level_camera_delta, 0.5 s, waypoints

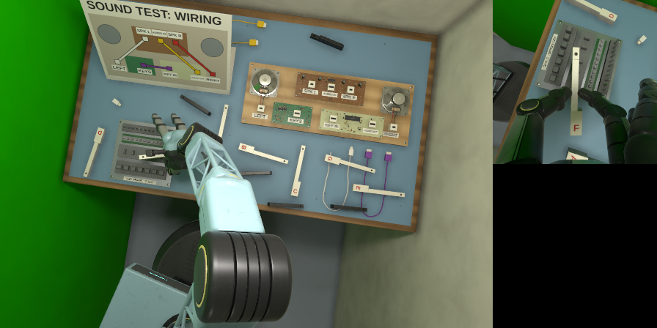R -253 1125 106, -49 87 -1, -10 -4 99, 9, tips 0 -17 176, 30 117 164, 0 15 178, -30 117 164. Base. Camera 1205, -1 100 7, 100 1 0

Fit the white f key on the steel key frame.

R469499502501567500491t500502499i500500499m500497499r500500499 B500500500
